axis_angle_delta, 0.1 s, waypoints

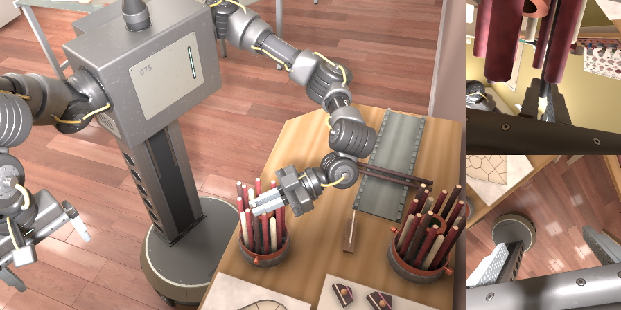R 420 -480 1248, 0 0 -100, 0 -100 0, 110. L 512 -91 1062, -48 -84 -24, 87 -50 0, 13. Base. Camera 901 -459 1813, -53 44 -73, 71 70 -10

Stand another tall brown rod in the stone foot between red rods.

right position: 0.0 0.0 0.0
left position: 0.0 0.0 0.0; gripper: 2.1
base: 0.1 0.0 0.0
